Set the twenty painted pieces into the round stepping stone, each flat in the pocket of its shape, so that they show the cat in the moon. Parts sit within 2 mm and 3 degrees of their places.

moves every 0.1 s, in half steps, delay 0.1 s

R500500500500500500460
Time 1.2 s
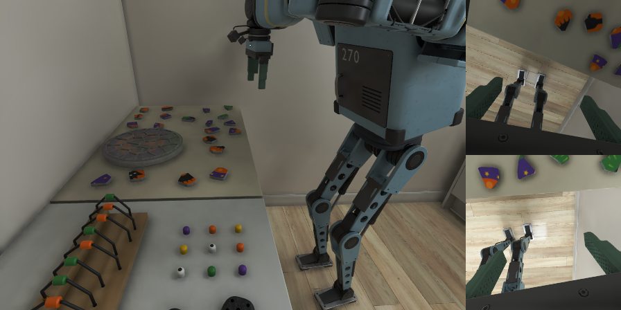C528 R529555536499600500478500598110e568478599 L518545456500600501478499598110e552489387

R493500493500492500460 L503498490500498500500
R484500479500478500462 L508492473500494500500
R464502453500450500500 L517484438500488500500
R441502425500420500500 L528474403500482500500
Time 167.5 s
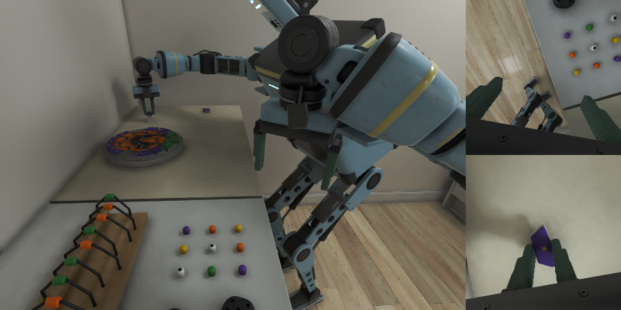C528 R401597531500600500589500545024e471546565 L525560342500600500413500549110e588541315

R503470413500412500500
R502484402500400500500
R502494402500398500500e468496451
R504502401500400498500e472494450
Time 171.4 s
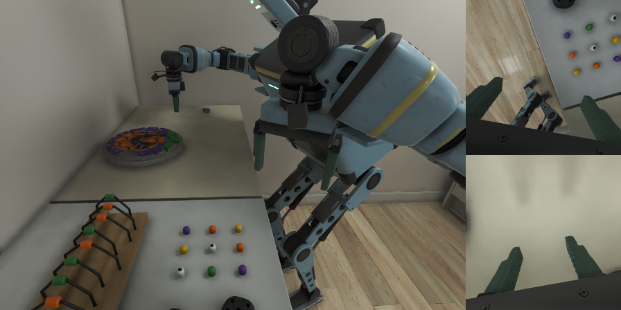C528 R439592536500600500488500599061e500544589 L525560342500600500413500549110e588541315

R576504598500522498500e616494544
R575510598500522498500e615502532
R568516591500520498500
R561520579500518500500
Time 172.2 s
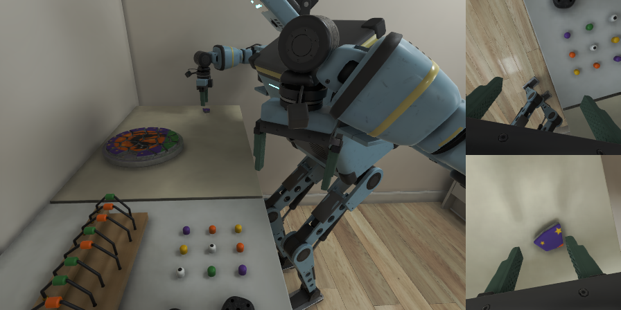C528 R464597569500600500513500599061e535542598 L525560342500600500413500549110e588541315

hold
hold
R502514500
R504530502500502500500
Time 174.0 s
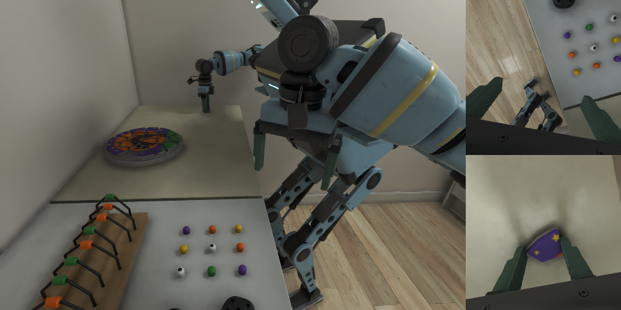C528 R465605569500600500514500599048e536542598 L525560342500600500413500549110e588541315

R493454483500498500500
R485452463500492500500
R472458428500482500500e440510497
R459470397500476500500
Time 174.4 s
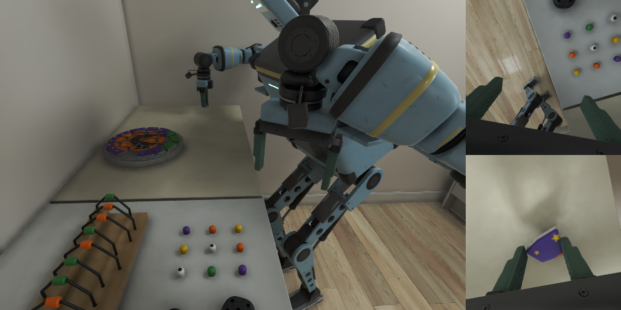C528 R462595563500600500510500600048e529542597 L525560342500600500413500549110e588541315

R452484384502474500500
R454494381500472500500
R454498381498472500500
R454500385498474500500
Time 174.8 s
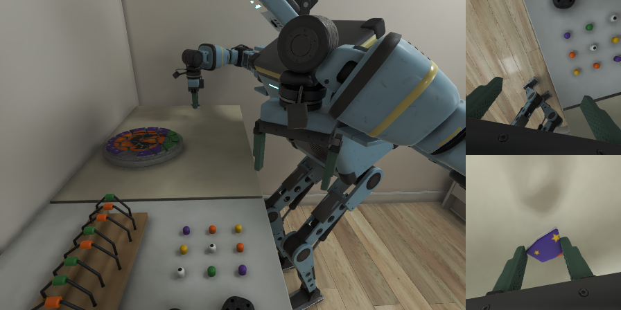C528 R453592537500600500489500599048e503543591 L525560342500600500413500549110e588541315

R454500383500472500500
R452500384500472500500
R454500385500474500500e399502420
R454500383498474502500
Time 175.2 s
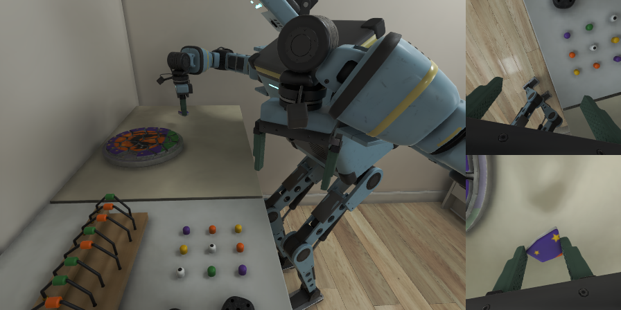C528 R443592511501600500469500595048e479545575 L525560342500600500413500549110e588541315

R452498384498472502500
R454500383500472500500
R454502383500474500500
R454500383500474502500
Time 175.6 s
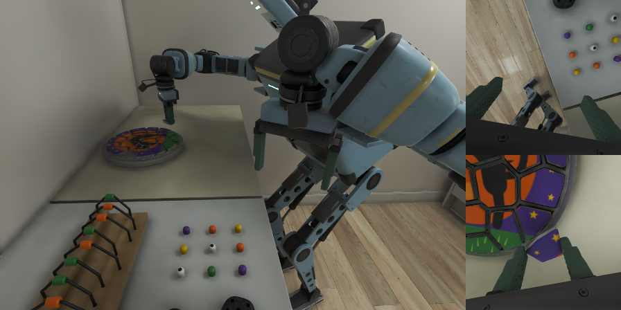C528 R433592485501600500450500586048e462546552 L525560342500600500413500549110e588541315

R454500383498472502500
R454500383498472502500e464494387
R452504386500472502500e471492376
R452506386500474502500e483496375
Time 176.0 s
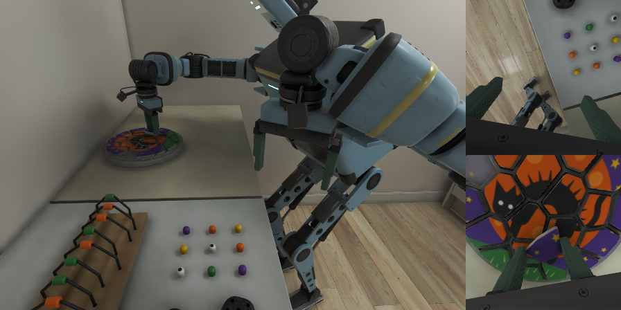C528 R423592459501600500433500574048e454545525 L525560342500600500413500549110e588541315

R457510393498476500500e494498380
R462510409498478500500
R471510436500484502500
R481508463500490502500
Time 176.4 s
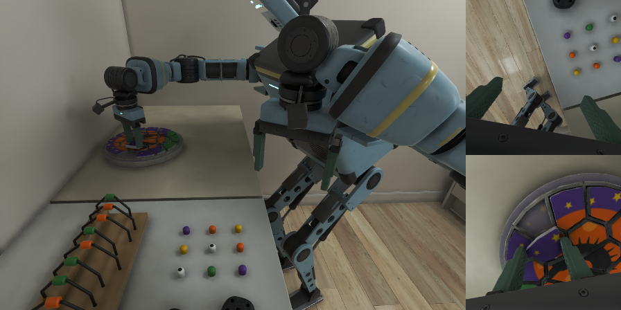C528 R415594437501600500421501561048e454545501 L525561342500600500413500549110e588541315

R491504485
hold
hold
hold
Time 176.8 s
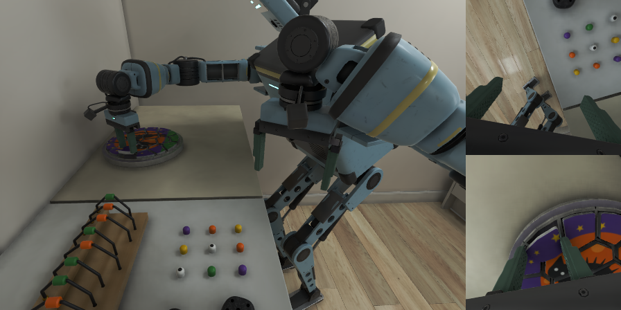C528 R414595434500600500419500558048e455545498 L525560342500600500413500549110e588541315

hold
hold
hold
R498500502
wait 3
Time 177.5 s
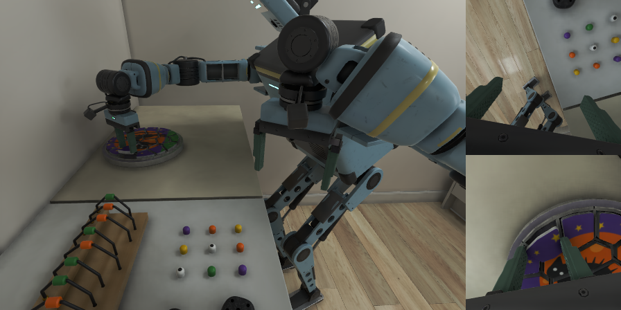C528 R413595434500600500419500559048e455545498 L525560342500600500413500549110e588541315

R500504500
R498510498
R498514498
R500516500
R500512500
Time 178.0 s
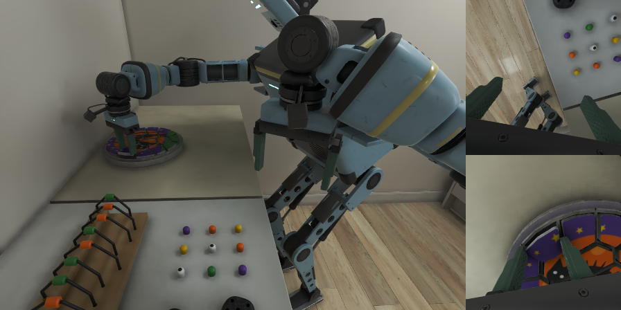C528 R413598434500600500419500559048e455546498 L525560342500600500413500549110e588541315

R500508500500502500510
R500502500500500500507
hold
hold
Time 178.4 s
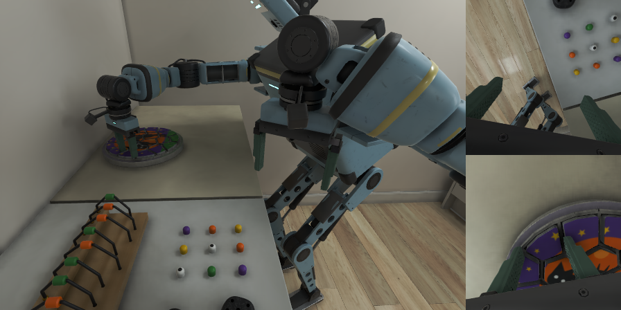C528 R413599434501600500419500559055e455547498 L525560342500600500413500549110e588541315

R500500500
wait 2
R500486500
R502470500500500500540
R512462503500502500540
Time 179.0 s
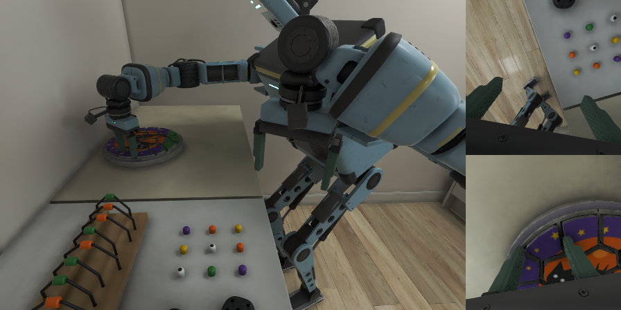C528 R413597434500600500419500559055e455545498 L525560342500600500413500549110e588541315

R527456510500502500540
R550432518500500500540
R570412524e497458558
R581418527e499460556
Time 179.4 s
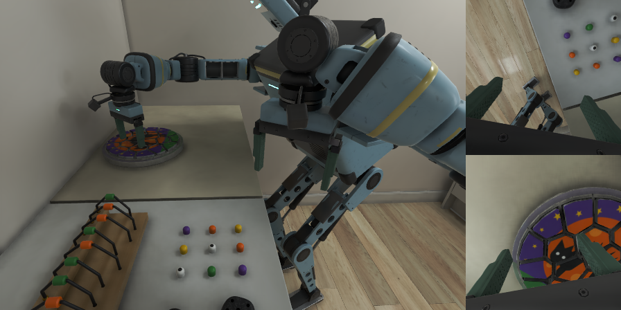C528 R421584437500600500419500559106e454539507 L525561342500600500413500549110e588541315

R582434525e502470550
R574456524500502498500
R564474523e503480536 Le502498498
R548490516e502482526
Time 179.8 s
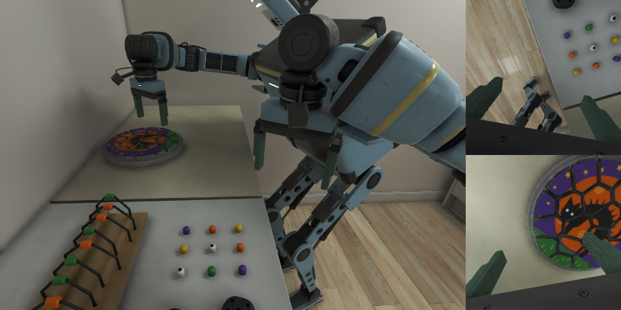C528 R438571443500600500420500560110e454534517 L525560342499600500413500549110e588540315

R529494510e503484512
R512498503e502492504 Le494506502
Re500498500
R500502500
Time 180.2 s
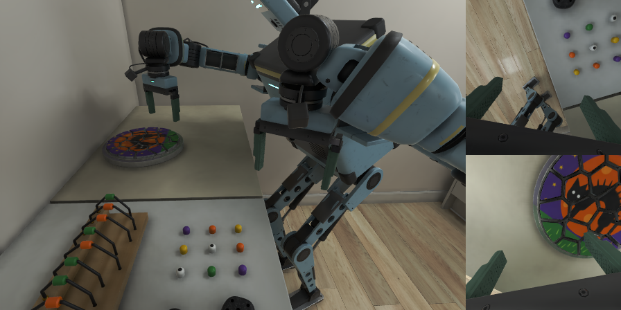C528 R443570445500600500420500560110e454532519 L525561342500600500413500549110e588541315

hold
hold
hold
hold
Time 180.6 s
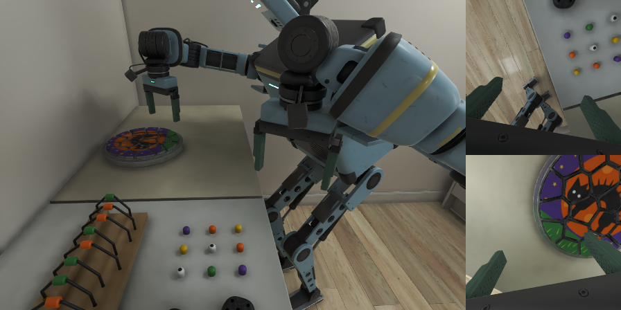C528 R443570445500600500420500560110e454532519 L525560342500600500413500549110e588541315

hold
hold
hold
hold
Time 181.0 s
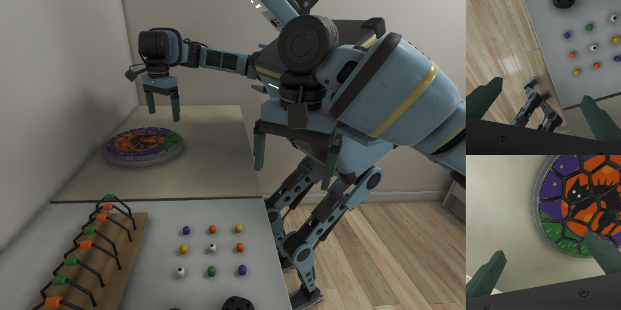C528 R443570445500600500420500560110e454532519 L525560342500600500413500549110e588541315

hold
